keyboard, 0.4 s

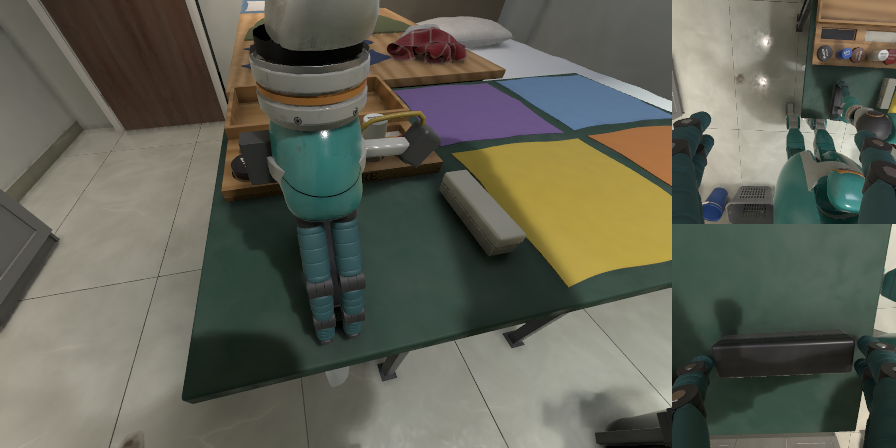R -13 210 149, 0 100 1, 21 1 -98, 126, tips 0 -75 146, 12 74 146, -12 74 147. L -238 -214 168, 0 100 0, 98 0 21, 126, tips 0 75 145, 12 -74 147, -12 -74 147. Base. Head -12 48. Camera 1041, 0 74 67, 100 0 0

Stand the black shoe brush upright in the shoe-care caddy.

R> x10 thumb 0 8 1 index 0 -9 0 middle 0 -9 0
